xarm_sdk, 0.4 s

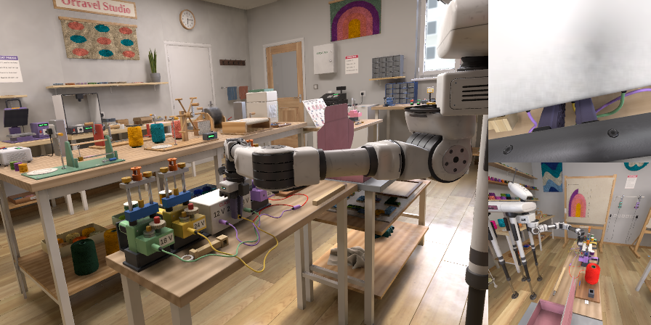R 803 -82 51, 7 -2 -100, -26 -97 0, 12. Camera 288 826 445, 45 -87 -21, -89 -45 -7
arm.set_servo_cartesian([802.9, -81.9, 51.1, -179.9, -4.0, -14.9])
arm.set_gripper_position(95)

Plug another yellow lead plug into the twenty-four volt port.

arm.set_servo_cartesian([802.3, -81.4, 51.1, -179.8, -4.0, -14.9])
arm.set_gripper_position(188)
